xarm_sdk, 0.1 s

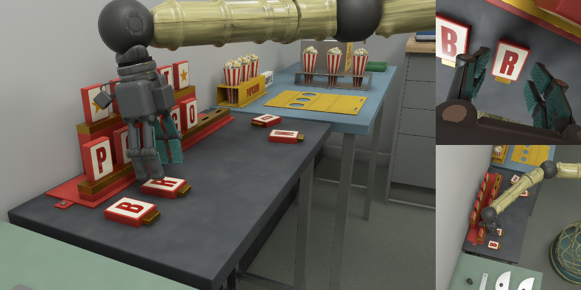R 723 360 55, -18 -4 -98, 27 -96 -1, 61. Camera 254 782 320, 59 -73 -35, -78 -62 -2
arm.set_servo_cartesian([722.8, 360.3, 54.8, -179.4, 10.3, 15.8])
arm.set_gripper_position(464)

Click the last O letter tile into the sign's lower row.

arm.set_servo_cartesian([723.9, 360.2, 52.5, -179.5, 10.1, 15.7])
